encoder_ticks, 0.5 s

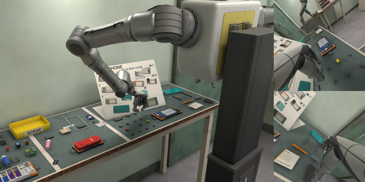R joints -7 95 -57 123 -20 -30 111, 370 -467 131, 0 0 -100, 100 -3 0, 104, tips 9 -10 133, 25 112 135, 7 113 135, -11 113 131. L joints 72 35 -123 100 15 -5 49, 464 2 49, 0 0 -100, 3 100 0, 6, tips 17 -35 123, 19 -67 124, 7 -47 80, -11 -43 71. Torso joints 899. Base. Camera -518 901 697, 69 -62 -37, -66 -75 2
1972,3134,1403,3446,1816,1702,3308,104,9,-10,133,25,112,135,7,113,135,-11,113,131,2870,2443,651,3191,2219,1987,2609,6,17,-35,123,19,-67,124,7,-47,80,-11,-43,71,899,0,0,2048

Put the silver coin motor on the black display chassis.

1973,3134,1403,3447,1816,1702,3308,104,9,-10,133,25,112,135,7,113,135,-11,113,131,2843,2439,659,3183,2208,1977,2601,6,16,-35,123,18,-67,124,7,-47,80,-11,-43,72,899,0,0,2048
